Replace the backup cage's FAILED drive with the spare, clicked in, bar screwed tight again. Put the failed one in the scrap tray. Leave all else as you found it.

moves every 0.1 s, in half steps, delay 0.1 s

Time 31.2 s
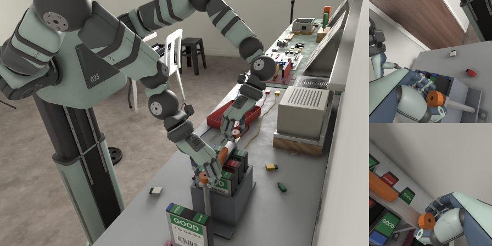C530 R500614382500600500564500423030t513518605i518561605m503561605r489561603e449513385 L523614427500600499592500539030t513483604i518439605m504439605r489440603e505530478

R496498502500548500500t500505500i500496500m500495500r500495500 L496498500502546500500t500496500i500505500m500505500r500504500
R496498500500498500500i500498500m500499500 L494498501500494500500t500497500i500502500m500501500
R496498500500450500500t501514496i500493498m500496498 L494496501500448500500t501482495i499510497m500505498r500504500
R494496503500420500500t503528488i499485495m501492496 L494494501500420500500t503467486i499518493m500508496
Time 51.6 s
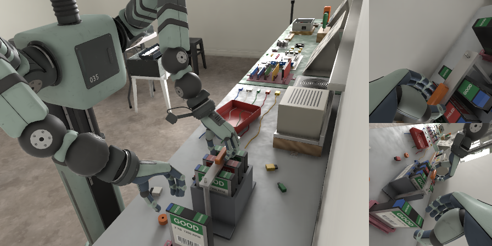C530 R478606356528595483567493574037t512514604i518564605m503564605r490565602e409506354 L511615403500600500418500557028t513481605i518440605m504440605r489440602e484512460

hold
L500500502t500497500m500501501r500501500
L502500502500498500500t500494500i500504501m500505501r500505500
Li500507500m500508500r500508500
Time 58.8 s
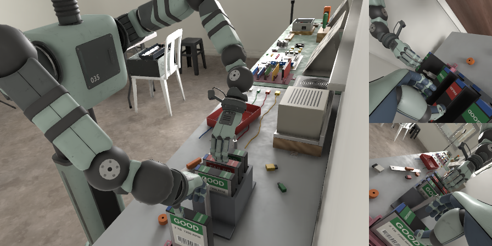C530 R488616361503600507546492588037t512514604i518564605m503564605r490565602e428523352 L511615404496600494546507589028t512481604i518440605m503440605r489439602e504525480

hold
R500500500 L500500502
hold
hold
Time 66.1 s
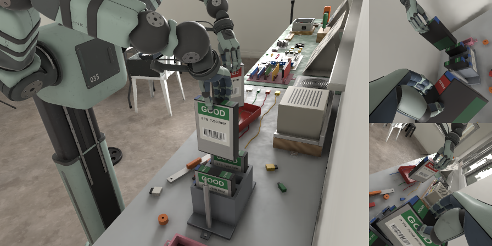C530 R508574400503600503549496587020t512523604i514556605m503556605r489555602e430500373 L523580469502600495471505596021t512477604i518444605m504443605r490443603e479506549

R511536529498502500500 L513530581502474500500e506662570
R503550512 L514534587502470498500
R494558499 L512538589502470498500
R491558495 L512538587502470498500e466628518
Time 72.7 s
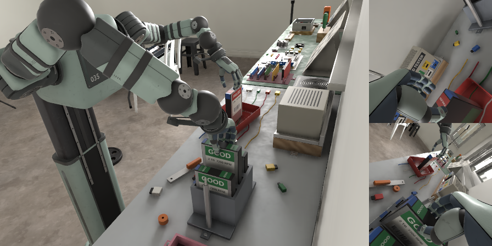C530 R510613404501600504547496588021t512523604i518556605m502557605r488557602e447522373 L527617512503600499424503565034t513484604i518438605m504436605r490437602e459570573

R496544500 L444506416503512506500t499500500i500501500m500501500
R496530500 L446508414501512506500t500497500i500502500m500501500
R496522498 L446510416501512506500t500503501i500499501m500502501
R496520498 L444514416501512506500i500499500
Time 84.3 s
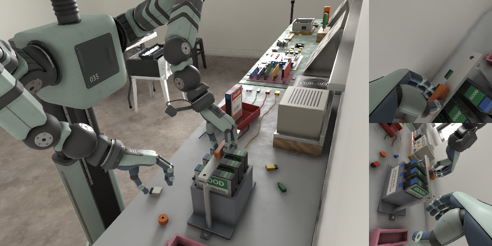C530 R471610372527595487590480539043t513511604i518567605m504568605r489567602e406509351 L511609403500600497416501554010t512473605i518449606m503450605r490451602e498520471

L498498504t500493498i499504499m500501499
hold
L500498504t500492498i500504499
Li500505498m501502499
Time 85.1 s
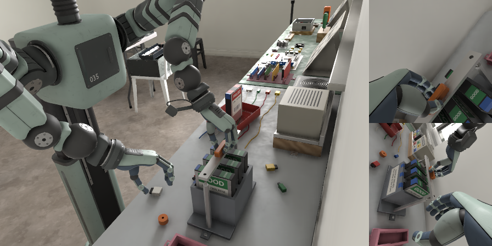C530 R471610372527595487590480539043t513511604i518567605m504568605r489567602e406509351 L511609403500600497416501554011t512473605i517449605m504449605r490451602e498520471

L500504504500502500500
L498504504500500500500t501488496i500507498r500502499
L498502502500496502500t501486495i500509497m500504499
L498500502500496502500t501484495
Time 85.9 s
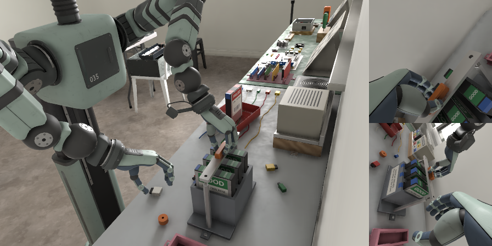C530 R471610372527595487590480539043t513511604i518567605m504568605r489567602e406509351 L511611403499600497415501552009t513472604i517449605m504450605r490451602e498521470

L500504504t500490497i500506498m500503499
L500502502m500502499r500501500
Lt500491497
Li500505498
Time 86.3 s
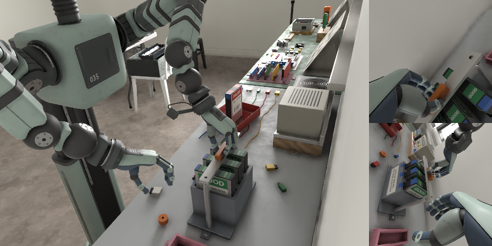C530 R471610372527595487590480539043t513511604i518567605m504568605r489567602e406509351 L511612403499600497416501554010t513472605i518449605m503450605r490451602e499522470

Lt500492497
Lt500491497r500502499
L498500504500502500500t500488496i499507498m500503499
L498504504t501484495i499509498m500504499r500503499
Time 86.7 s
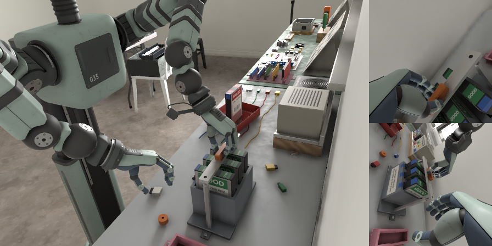C530 R471610372527595487590480539043t513511604i518567605m504568605r489567602e406509351 L511612403499600497416501554010t513472604i518449605m503450605r489451602e499522471

L498510502t501482494i499510497
L498514502502500500500m500504498
L500512502t501485495i500509497
L498510502502498500500t500489496i500507497m500503498
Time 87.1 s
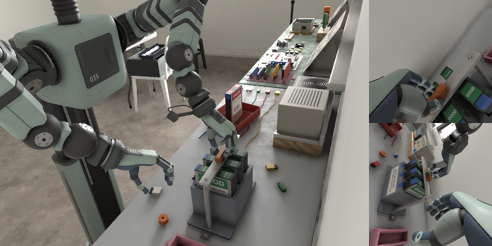C530 R471610372527595487590480539043t513511604i518567605m504568605r489567602e406509351 L511614403499600498416500554009t513471604i517449606m503450605r489451602e499523470

L498506502t500494499i500503499m500501500r500501500
L498502504500498500500t500499500i500499500m500500501r500499500
Lt501500500m500499501
L500502504500502500500t500500499i500499500m500499500r500499500
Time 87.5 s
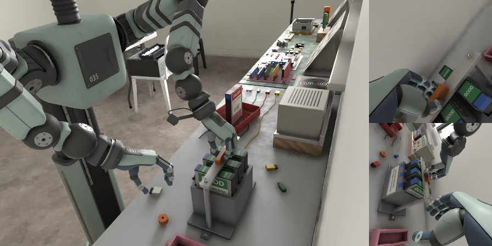C530 R470610372527595487590480539043t513511604i518567605m504568605r489567602e406509351 L511615403499600499415500553011t513473605i517448605m503449605r489451602e499524469

L500494502t500500499i500499500m500498500r500499500
L498480504i499500500m500499500
L496462517498504498500t500502500i500497500m500496500r500496500
L494448535495510494500t500507500i500494500m500493500r500491500
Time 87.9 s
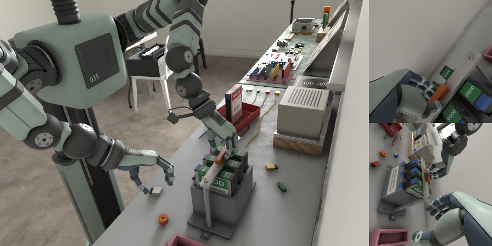C530 R471610372527595487590480539043t513511604i518567605m504568605r489567602e406509351 L511613404499600499416500554013t513474604i517447606m503448605r489450602e499521471

L491458563493516491500t500510500i501491500m500490500r500488500
L488484592490524487500t500511500i500489500m500489500r500488500e531486597
R499504508500502502500 L486506606488530485500t500510500i500491500m500491500r500490500
R497514512502504504500 L484514608490532485500i500494500
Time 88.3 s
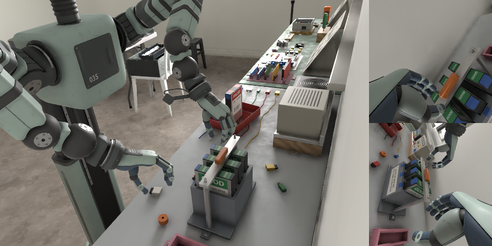C530 R470610372527595487590479539043t513511604i518567605m504568605r489567602e406509351 L510606416506600494424508564030t513482604i517439606m503439605r489438603e502516484

R494532521507508509500 L483528601495528489500
R491552531512514515500 L486548586499526494500
R490568539512518519500 L490570568506522501500
R489578544513520523500 L494588551513518509500
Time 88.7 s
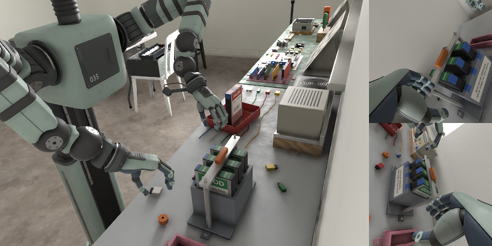C530 R469617377520598491593484532043t513511604i518567605m504568605r489567602e413513350 L507613437512598487441517579042t513488604i517433606m503433605r489433602e509525513

R489584542512520521500 L496596537513516511500
R490586533510516517500 L497598530513514511500e508566515
R491582523507512511500 L497592525511510511500
R494574515505508507500 L496584517507508507500
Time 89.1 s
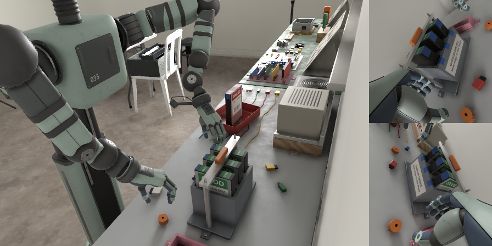C530 R467638386503600499599498517043t513511604i518567605m504568605r489567602e432530353 L506637448503600497451504587043t513489604i517433606m503433605r489433602e511544522

R495558509 L495566509504504504500
R496540504 L496544504
R496520502 L496522500
R496506500 L498508500
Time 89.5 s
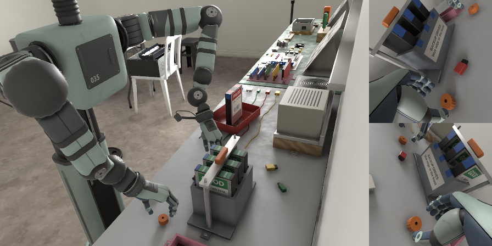C530 R466650388500600500599500514043t513511604i518567605m504568605r489567602e436540353 L505650449500600500453500588043t513489604i517433606m503433605r489433602e512551519

hold
hold
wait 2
R500498500
L498498498
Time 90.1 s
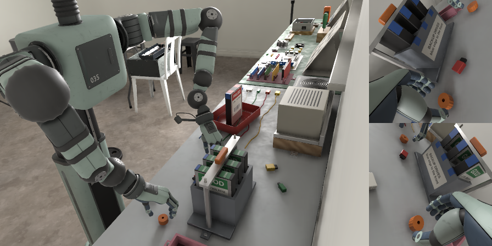C530 R466650388500600500599500514043t513511604i518567605m504568605r489567602e435540353 L505651449500600500453500588043t513489604i517433606m503433605r489433602e512551519

R500498500
hold
hold
R498502500 L498500500
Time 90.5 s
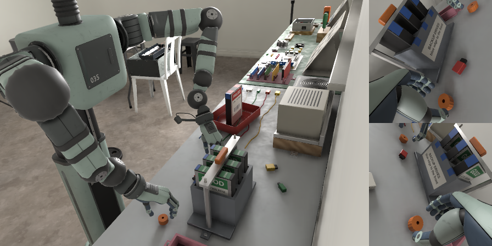C530 R467650388500600500599500514043t513511604i518567605m504568605r489567602e436540353 L505651449500600500453500588043t513489604i517433606m503433605r489433602e512551518

R498508500 L498506500
R498516502 L498514502
R500524500 L498524504
R500530500 L496530504
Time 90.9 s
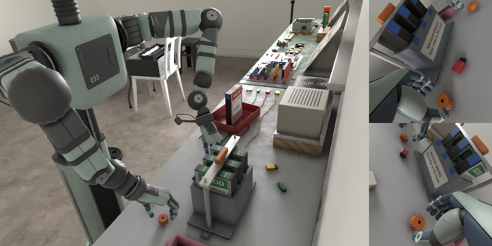C530 R467653388500600500599500514043t513511604i518567605m504568605r489567602e436543353 L505653449500600500453500588043t513489604i517433606m503433605r489433602e512554518

R498528500 L498526502
R498520500 L498520502
hold
hold
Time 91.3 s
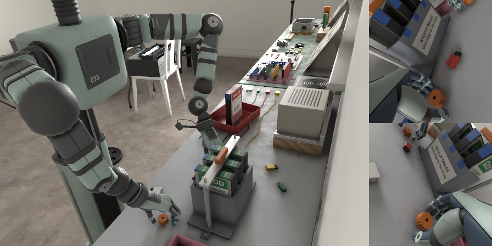C530 R467658388500600500599500514043t513511604i518567605m504568605r489567602e437548353 L505658450500600500453500588043t513489604i517433606m503433605r489433602e512557516

R498500500 L498498500
R498500500
Rt500502500i500498500m500498500r500498500 Lt500497500i500502500m500502500r500502500
Rt500506500i500495500m500494500r500495500 Lt500494500i500506500m500506500r500506500
Rt500509500i500492500m500491500r500491500 Lt500491500i500509500m500509500r500509500
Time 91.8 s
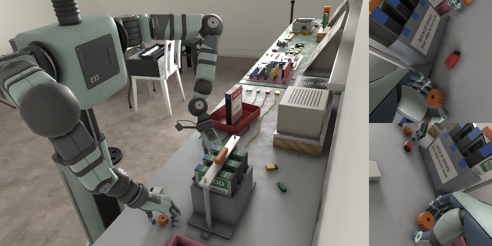C530 R467658388500600500599500514040t513513604i518565605m504566605r489565602e437548353 L505658450500600500453500588039t513487604i517435606m503435605r489434603e512557516

R496498502t500511500i500490500m500489500r500489500 Lt500489500i500511500m500511500r500511500
Rt500504500i500497500m500499500r500494500 Lt500496500i500506500m500505500r500506500
R498500500t501517495i500490497m500495498r500496500 Lt500497500i500505500m500504500r501504500
R498500500500498500500t503531487i499482494m500492496r500498500 L496498502500498500500t501486496i500510497m500503498r500505500
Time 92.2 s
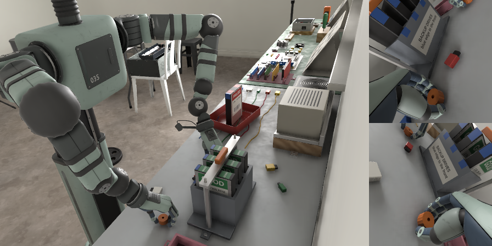C530 R467658388500600500599500514025t513521604i518558605m504559605r489556602e437548353 L505658450500600500453500588025t513481605i517442606m503444606r489444603e512557516

Rt505539480i499476491m500488495 Lt503471489i500517494m501508497
R498496500500502500500t505536482i499476491 L498498500500502500500t504464483i499521491m501510495
R498488500t505536481i499473489m501487495r500497500e495488494 L500488500t504468486i499520492m501509496
R498474500t505534482e491476495 L500472500t504470487i499522492m500511496r500503500e498484514
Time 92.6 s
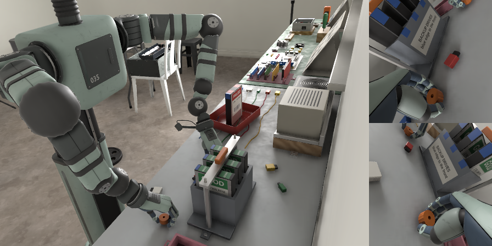C530 R467657388500600500599500514020t513525603i519559605m503558605r489554602e437547353 L505657450500600500453500588020t512476603i517443605m503444605r489448603e512556517

R500450500500496500500t504532484i498475490m501488496e490450497 L498446500500496500500t504473489i499521492e496466519
R500430500500490500500t506528488i495480493m500490497 L500424498500488500500t504476491i498518494m500510497
R506420499500474500500t508524490i493483494m500491497 L505412493500474500500t504481493i497515495m501508497
R510422497500458500500t509520493i494485495m500491497 L507408487500460500500t502486496i500512497m501506498e501432472
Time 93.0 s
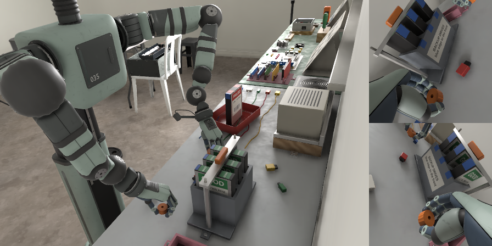C530 R468643388500600500597500524020t509525603i521558605m504557605r489552602e433532353 L506642449499600500444500583020t513477604i517443606m502445605r489451603e512546519

R512434497500452500500t508518494i496486496m500493498 L508416483502454500500t501487497i500511497m501505499e502440445
R514450496500452500500t505516494i498487496m500494498 L510428483502452500500
R514456496500450500500t502516495i498488497m500496499 L512432483502450500500m501504499
R516454496502450500500t500515495i499486496 L514432482502446500500t501487496
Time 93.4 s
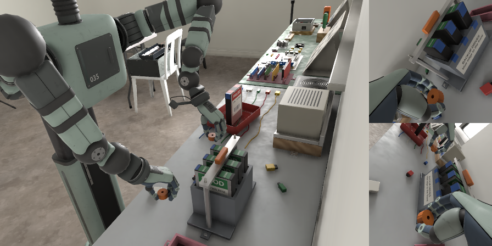C530 R471631387500600500581500558021t516524604i518559605m503556605r489552602e430519356 L508625445499600500418500558022t513479604i518444606m503445606r489451603e511531504

R514452496502448500500t500519493i499483495m501495498 L514428482502444500500t501488497i499509498
R514450498500444500500t500521493 L514424480502442498500
R514448498500444500500 L519432474502440500500t501486496i499510497e440424414
R516448498500444500500 L530448460502438500500e432432411
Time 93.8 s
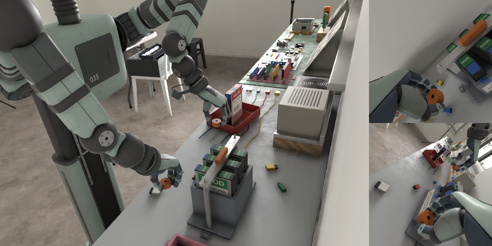C530 R474622386500600500555500583021t515524604i517559605m503556605r489552602e430513360 L511611441500600500403500523022t513479604i518443606m503445606r489451603e505519489

R518450498500442500500 L540464445500442498500e444470416
R518452498502444500500 L547484436500448500500t502486496e459504420
R524454497502444502500t499521492 L542498445500460500500t502484496i499511497m500505498e466518427
R532462494500444502500 L524508467500478500500
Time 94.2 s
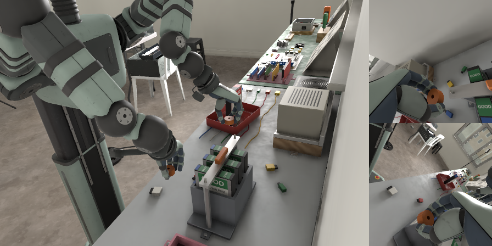C530 R479609385500600500509500600021t515524604i517559605m503556605r489552602e434509367 L522605427500600500402500478022t513479604i518444605m503445605r489451603e490512467

R542472495500444500500 L509510489500490500500t502483495
R556480494500442500500i500482494 L502506502
R563490491500446500500t501522492m500493498
R563496489500450500500 Lt502485496
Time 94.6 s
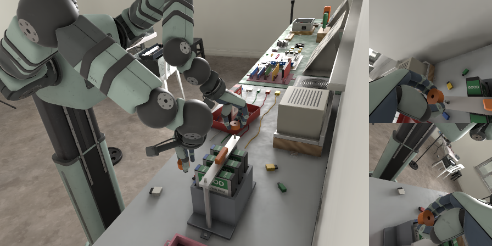C530 R491605383500600500467500594021t513524604i518558605m503557605r489552602e444519371 L523606426500600500403500474021t513478604i518443606m503445605r489451603e490514464

R549502488500462500500
R527508493500478500500
R510510499500490498500t502520493i498483495m501494498
L496498502
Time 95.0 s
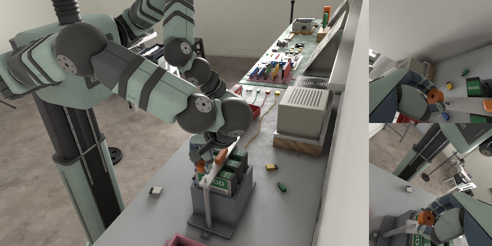C530 R499607381500600500448499586021t512524604i518558605m503556605r489552602e450530372 L523606425500600500403500474021t513478604i518443606m503445605r489451603e490514465

hold
Rt502519494i499484495
Rt502518494i499485495
Rm501495498
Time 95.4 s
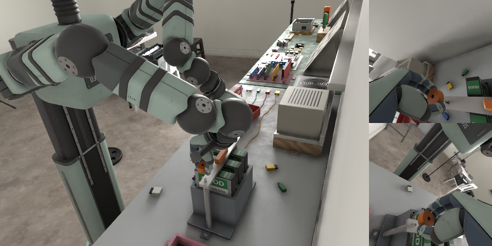C530 R499607381500600500448500586021t512523604i517558605m503556605r489552602e450530372 L523606426500600500403500474021t513478604i518443606m503445605r489451603e490514464

hold
L498500504t501486496m501504498
Rt503520493
hold
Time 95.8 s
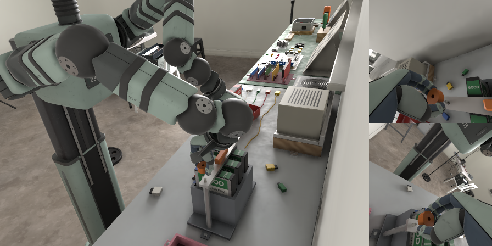C530 R499607381500600500449500586021t512523604i517558605m503556605r489552602e450530372 L523607426500600500403500474022t513479604i518443606m504445605r489451603e490514465

Lt501484496
L498498502t501483495i499512497m500505499
R498500504t502521492i500484495m501494498 Lt501482494i499513496
R498506504 L496506504
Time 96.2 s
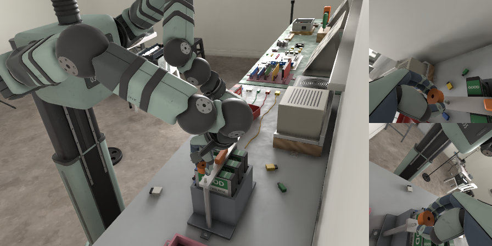C530 R499607381500600500449500586021t513523604i517558605m503556605r489552602e450530372 L523606426500600500403500474021t513478604i517443606m503445605r489451603e490514465

R500514502 L496514504t501483495
R502518502 L496518504t502485496i500512497
R500518502 L496516504
R498514502 L498514502t502486496i500511497
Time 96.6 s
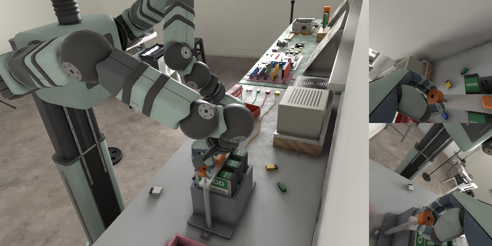C530 R500611381500600500449500586021t513524604i518558605m504556605r489552602e451533372 L523610426500600500403500474021t513478604i518444606m503445606r489451603e491516464

R498510504 L498510502t501487497i499510497m500504498
R498506504 L498504502t501488497
R500502502 L500500502t501489497i499509497
L500500504i499508498m501503500
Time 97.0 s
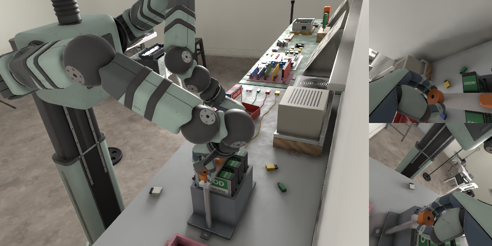C530 R500613381500600500449500586021t513524604i518558605m504556605r489552602e452535373 L523612426500600500403500474022t513479604i518444606m503445605r489451603e491517463

R498498504 L499500506t501490498m501502500
R494498505i498483495 L496500504t502487497i499509498m501503499
L494500503
R496498502 L496500500
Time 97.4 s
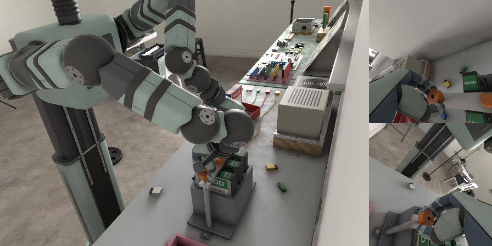C530 R500613381500600500449500586021t513524604i517558605m504556605r489552602e452534373 L523612426500600500403500474022t513479604i517443606m504445606r489451603e491517463

R496500500 L498498498t501488497
L498500500
R498502502 L498502504
R498506504 L498506504
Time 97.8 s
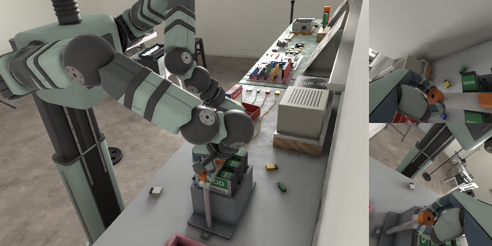C530 R500613381500600500449500586021t513524604i517558605m504556605r489552602e452535372 L523612426500600500403500474022t513479604i517443606m504445605r489451603e491518463

R498512504 L498510502
L498508502t500489497
L498504502
Lt500488497m500504499
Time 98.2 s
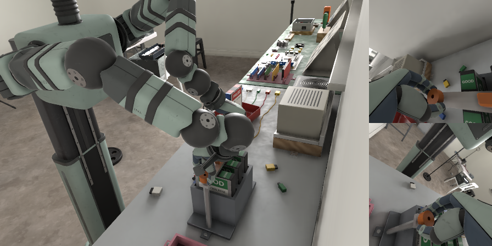C530 R500614381500600500449500586021t513523604i517558605m504556605r489552602e452536373 L523614426500600500403500474022t513479604i517443606m504444605r489451603e491519462

Lt501487497i500511497
R498502504500502500500t501518495i500486496m500495499 L498500502500504500500t501489498i500509498
R498502502500528500500t501514496i500489497m500496499 L498500502500528500500t500496499i500503499m500501499
R496502502498558500500t501511497i500490497m500497499 L500500502498558500500t500500499i499500500m501500500
R496502502498582500500t500509498i500492498m500498500 L498500504498582502500t500500499
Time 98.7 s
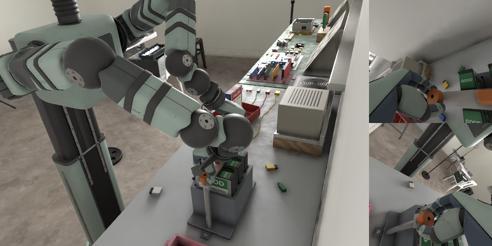C530 R499615381500600500461500592022t513523604i517558605m503556605r489552602e450532370 L523614426500600501401500489023t513479604i518443606m503444605r489451603e493516467

R496502502500598500500t500507498i500493498 L498500504498596502500t500499500m500501500
R496500502500600500500t500509498i499492498m500499500e447452462 L498500502498598500500t499497500i500505499r500495500
R496500502498598502500t501510497 L498500502498596500500t500491499i500509498m500503499r500498500
R496500502498598502500t502513497i499492498m500498499 L498500502500596500500t501484496i500512496m500505498r500500499
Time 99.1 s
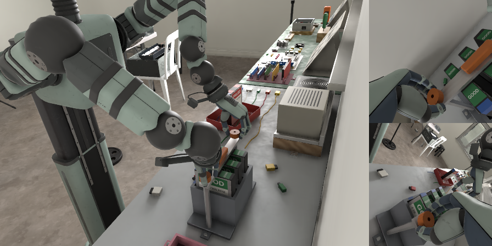C530 R499615381500600500522500598023t512521604i518557605m503556605r489552602e441523364 L523614426500600500413500549024t513480604i517442606m503444606r489450603e499513482

R496502502500600500500t502514497i500491498 L498500502500600500500
R494502503500604500500t503517496i500490497m501497499 L500500502498604502500t501489497i500509497e524530556
R494500503498606500500t503517495i500489497 L500498502498608502500t500490498i500508498m500504499
R496502504498604502500t504515496e507476523 L500498500498608500500
